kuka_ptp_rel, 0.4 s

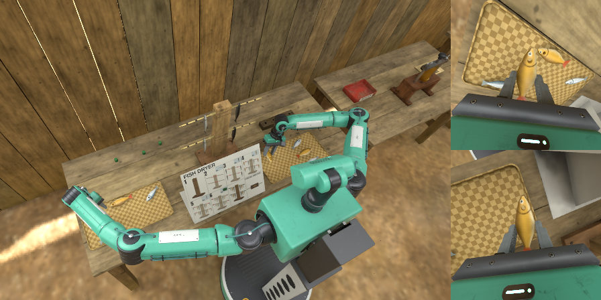R joints 84 51 -97 114 -81 72 -111, 480 -173 99, -18 26 -95, 18 96 23, 36. L joints 96 71 -116 51 -62 81 -4, 547 725 103, 0 -25 -97, 36 -90 23, 36. Torso joints 590. Base. Camera -146 547 1481, 45 -31 -84, -46 -88 8

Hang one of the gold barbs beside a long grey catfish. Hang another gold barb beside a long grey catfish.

R: PTP_REL {A1 -1.18, A2 4.37, A3 4.16, A4 -1.55, A5 8.40, A6 -4.57, A7 1.36}
R: GRIP(33.5)
L: PTP_REL {A1 2.21, A2 0.42, A3 1.36, A4 2.42, A5 6.55, A6 5.02, A7 -11.64}
L: GRIP(33.5)
